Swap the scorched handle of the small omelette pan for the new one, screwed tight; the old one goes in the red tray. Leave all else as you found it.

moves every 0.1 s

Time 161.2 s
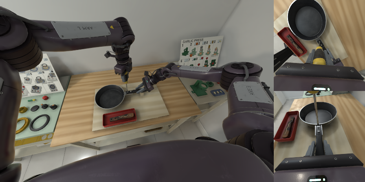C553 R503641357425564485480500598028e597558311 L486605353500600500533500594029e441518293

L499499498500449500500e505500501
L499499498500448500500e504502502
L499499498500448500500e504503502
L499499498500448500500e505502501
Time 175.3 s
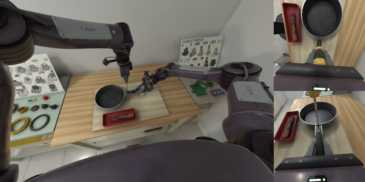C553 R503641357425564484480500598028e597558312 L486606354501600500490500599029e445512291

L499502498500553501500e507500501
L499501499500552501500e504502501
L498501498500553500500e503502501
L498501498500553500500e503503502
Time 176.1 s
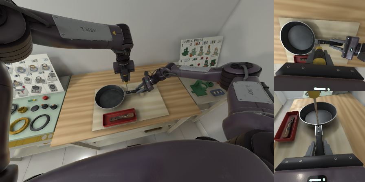C553 R503641357425564484480500598028e597558311 L486607354500600501600500509029e446511290

L499501498500553500500e504503502
L499501498500553500500e504502501
L499501498500552500500e504502502
L499501498500552500500e503504503
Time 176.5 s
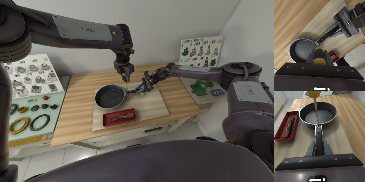C553 R503641357425564484480500598028e597558311 L486607354501600501576500435029e446511290

L499501498500553500500e504504503
L499501498500552500500e504503502
L499501498500552500500e504503502
L499501498500553500500e504503502
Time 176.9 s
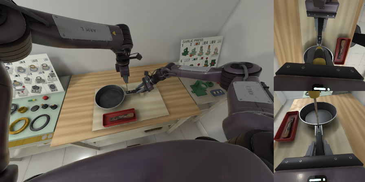C553 R503641357425564484480500598028e597558312 L486607354501600500518500402029e446511290

L499501498500549500500
L499501498500530500500e505501501
L499501498500511500500
hold
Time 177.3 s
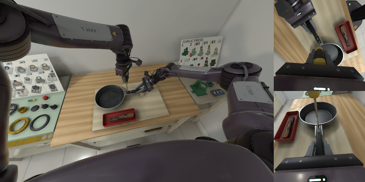C553 R503641357425564484480500598028e597558312 L486607354501600500462501408029e447510290

hold
L499497498
L499494498500496500500
L499495498500478500500
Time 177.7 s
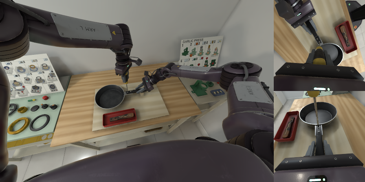C553 R503641357425564484480500598028e597558311 L486606353501600500463500407029e446510289

L499497499500458500500
L499499499499450500500
L499500499500449500500
L499499499500448500500
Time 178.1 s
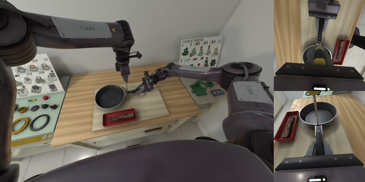C553 R503641357425564484480500598028e597558311 L486605353501600500523500403029e444515292

L499499499500448500500
L499499498500449500500
L498500498500449500500e501506503
L498500499500448500500e504502501
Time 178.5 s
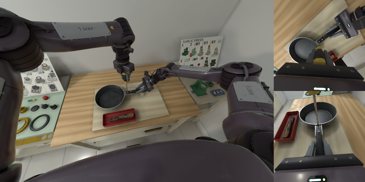C553 R503641357425564484480500598028e597558311 L486605353501600500585500448029e441519294

L500499498500448500500e504502501
L500499498500448500500e504501501
L499499498500449500500e504501501
L499499498500449500500e504501501
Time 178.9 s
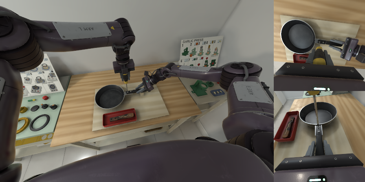C553 R503641357425564484480500598028e597558311 L486605353500600500594500533029e442519294

L499499498500448500500e503503502
L499499499500448500500e504503502
L498500499500448500500e504501501
L499500498500448500500e504501501
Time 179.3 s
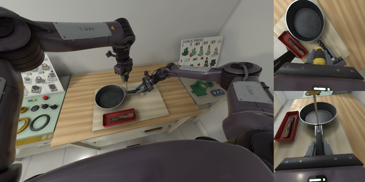C553 R503641357425564484480500598028e597558311 L486606354500600500542500591029e442519294

L499499498500448500500e504502501
L499499498500448500500e504502501
L499499498500448500500e503502501
L499499498500449500500e503503502
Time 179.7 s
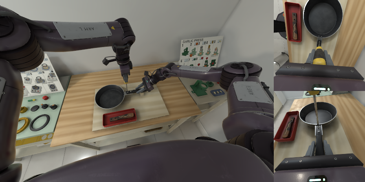C553 R503641357425564484480500598028e597558311 L486605353500600500465500594029e442519294

L499499498500449500500e503502501
L500499498500448500500e504502501
L500500498500448500500e503503501
L499500498500448500500e502502501
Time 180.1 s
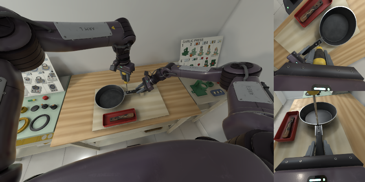C553 R503641357425564484480500598028e597558311 L486605353499600500409500542029e442519294

L499500499500452499500
L499502499500470499500
L499505498500493500500
L499504498500520500500e507496499
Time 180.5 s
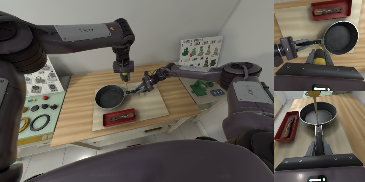C553 R503641357425564484480500598028e597558311 L486607353501600500400501498029e441521295

L499502498500542501500
L499502497500551501500
L499502498500553501500
L498501498499552500500
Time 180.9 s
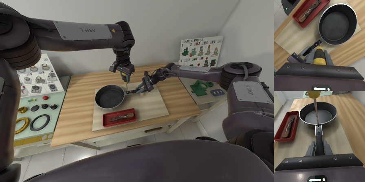C553 R503641357425564484480500598028e597558312 L486607353500600500422500563029e443516293

L498501498499552500500
L498501498500553501500
L499501498500553501500
L498501498500552501500e506500500
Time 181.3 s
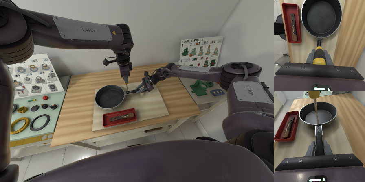C553 R503641357425564484480500598028e597558312 L486607354500600500490500600029e446512291

L498501498500552501500e503504502
L498501499500552500500e504503502
L498501499500552500500e504502502
L499501498500553501500e504503502
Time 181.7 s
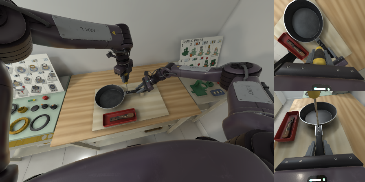C553 R503641357425564484480500598028e597558311 L486607354501600500564499577029e446512291

L499501498500552501500e504503502
L499501498500552501500e504502501
L498501498500552500500e503503502
L498501498500552500500e503503502
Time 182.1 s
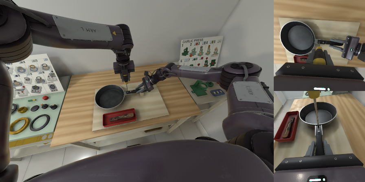C553 R503641357425564484480500598028e597558312 L486607354500600501600500509029e446511290

L499501499500552500500e504502501
L499501498500552501500e505503502
L499501498500552501500e503504503
L499501498500552500500e503503502
